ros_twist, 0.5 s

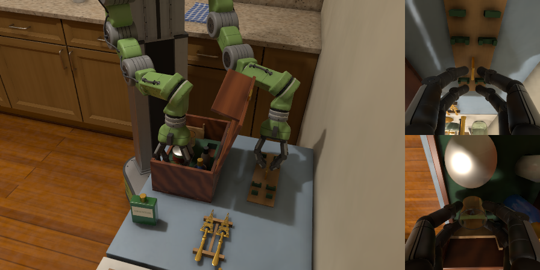R 557 -197 849, 13 -11 -99, 66 75 0, 31, tips 19 -23 147, 18 24 147, -18 26 147, -18 -25 146. L 661 90 838, 27 -26 -93, 69 73 0, 12, tips 18 14 146, 18 -14 145, -18 -13 145, -18 13 146. Base. Camera 1282 -488 1570, -70 38 -61, 45 89 3

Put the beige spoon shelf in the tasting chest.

right_twist: {linear: {x: -0.001, y: -0.002, z: 0.030}, angular: {x: 0.00, y: 0.00, z: 0.00}}
right_gripper: {position: 0.050}
right_thumb: {thumb_x: -0.001, thumb_y: -0.020, thumb_z: 0.000}
right_index: {index_x: 0.000, index_y: 0.018, index_z: 0.001}
right_middle: {middle_x: 0.000, middle_y: 0.017, middle_z: 0.001}
right_ring: {ring_x: 0.000, ring_y: -0.017, ring_z: 0.001}
left_twist: {linear: {x: 0.000, y: -0.001, z: -0.037}, angular: {x: 0.00, y: 0.01, z: 0.00}}
left_gripper: {position: 0.017}
left_thumb: {thumb_x: 0.000, thumb_y: 0.002, thumb_z: 0.003}
left_index: {index_x: 0.000, index_y: -0.006, index_z: 0.004}
left_middle: {middle_x: 0.000, middle_y: -0.005, middle_z: 0.003}
left_ring: {ring_x: 0.000, ring_y: 0.009, ring_z: 0.004}
cmd_vel: {linear: {x: 0.000, y: 0.000}, angular: {z: 0.000}}
